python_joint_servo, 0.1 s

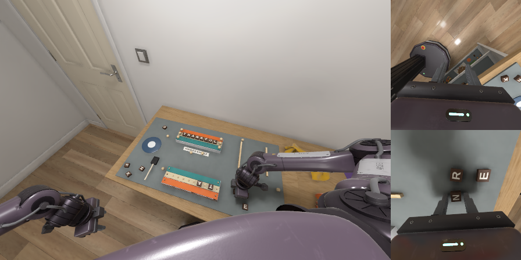R joints 45 68 -96 112 -48 -32 59, 276 -278 830, 0 0 -100, -90 43 0, 38. L joints 60 82 -98 120 -59 -22 39, 293 335 910, -1 1 -100, 99 10 -1, 47. Torso joints 870. Base. Head -14 50. Camera 129 -19 1577, 62 -16 -77, -25 -97 0
right.servo_j([0.782, 1.183, -1.671, 1.958, -0.838, -0.553, 1.025])
right.gripper.move(0.038)
left.servo_j([1.050, 1.423, -1.713, 2.099, -1.025, -0.384, 0.680])
left.gripper.move(0.047)
torso.move(0.870)
base.move(0.000, 0.000, 0.000)
head.move(-0.250, 0.873)

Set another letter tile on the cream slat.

right.servo_j([0.772, 1.176, -1.675, 1.944, -0.820, -0.555, 1.013])
